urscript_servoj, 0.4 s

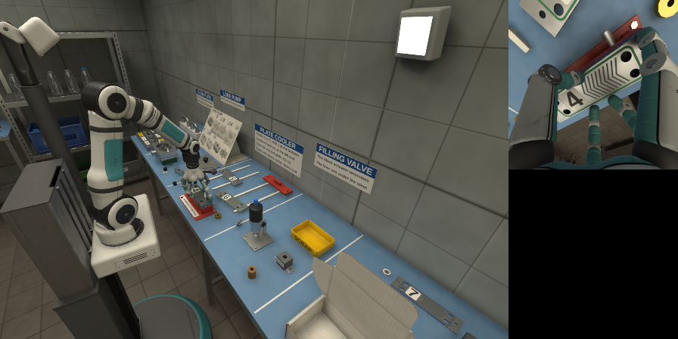R joints -33 7 130 0 42 -154, 388 215 74, 1 0 -100, -99 -13 -1, 49, tips 0 -33 146, 90 -29 145, 18 27 146, -17 27 146, -90 -29 145. Torso joints 644. Base. Camera 187 -791 786, 40 76 -51, 89 -46 0
servoj([-0.5796, 0.1302, 2.2658, -0.0030, 0.7323, -2.6922])
rq_move(175)
set_thumb([0.000, -0.033, 0.146])
set_index([0.090, -0.029, 0.145])
set_middle([0.018, 0.027, 0.146])
set_ring([-0.017, 0.027, 0.146])
set_little([-0.090, -0.029, 0.145])
set_torso([0.644])
set_base([0.000, 0.000, 0.0000])

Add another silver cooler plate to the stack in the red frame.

servoj([-0.5796, 0.1289, 2.2669, -0.0029, 0.7315, -2.6923])
rq_move(136)
set_thumb([0.000, -0.045, 0.147])
set_index([0.111, -0.036, 0.131])
set_middle([0.026, 0.036, 0.147])
set_ring([-0.026, 0.036, 0.147])
set_little([-0.111, -0.036, 0.130])
set_base([0.000, 0.000, 0.0001])
